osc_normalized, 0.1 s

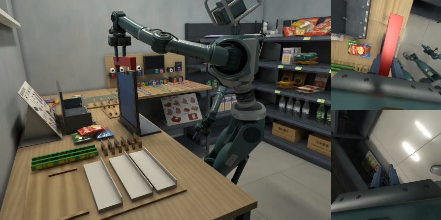R 260 -303 557, 52 -15 -84, -85 -15 -50, 17. L 619 116 1184, 11 -15 -98, -77 -64 1, 28. Base. Camera 76 1333 1274, 23 -93 -28, -97 -23 -4

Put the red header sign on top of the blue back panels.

[0.000, 0.000, 0.000, 0.000, 0.000, 0.000, 0.68, -0.006, 0.006, -0.004, 0.000, 0.000, 0.000, 0.67, 0.000, 0.000, 0.000]
